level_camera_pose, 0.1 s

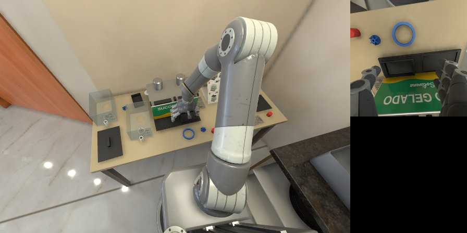R 66 790 559, -2 99 12, -100 0 -10, 144, tips 0 -85 175, 30 83 178, 0 83 178, -30 82 178. Base. Camera 920, 0 82 57, 100 0 0
R517698390498599512400500490144t500500500i500500500m500500500r500500500 B500500500

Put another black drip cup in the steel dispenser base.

R510689384500599511400500503144i500499500m500499500
